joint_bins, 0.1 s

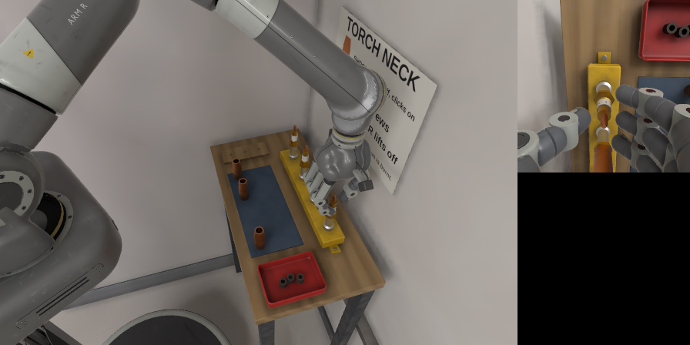R joints -18 61 -57 101 44 65 129, 577 -210 1012, 0 0 -100, -85 52 0, 26, tips 0 -26 176, 30 21 178, 0 23 178, -30 21 177. Torso joints 938. Base. Camera 126 -442 1611, 47 50 -73, 71 -71 -3

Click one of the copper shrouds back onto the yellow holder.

127 124 125 128 123 131 129 41 128 128 128 128 128 128 128 128 128 128 128 128 128 128 128 128
